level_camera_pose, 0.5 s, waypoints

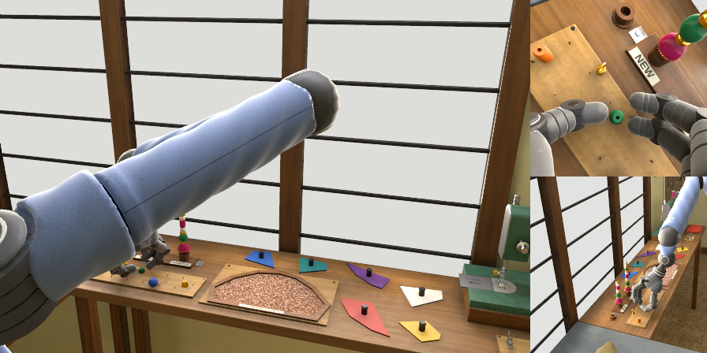R -332 671 1156, -11 88 46, 81 -19 56, 22, tips 0 -23 159, 15 21 160, -15 22 161. Camera 1493, 0 33 94, 100 -1 0
R417668539489588546581481556022t500500500i500500500m500500500

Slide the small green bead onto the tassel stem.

R417668539489588547581481556010t500507500i500495500m500494500
